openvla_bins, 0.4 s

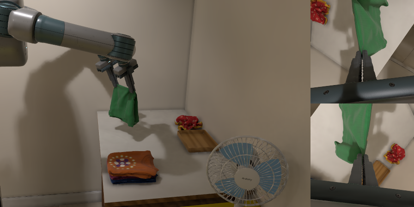R -127 -75 1649, 19 78 59, 68 -54 49, 4. L -231 -113 1747, 26 81 52, -67 54 -51, 4. Base. Camera 1539, 5 -95 -32

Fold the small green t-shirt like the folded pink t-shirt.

104 143 109 122 154 144 0 118 141 119 121 154 142 3 128 128 128
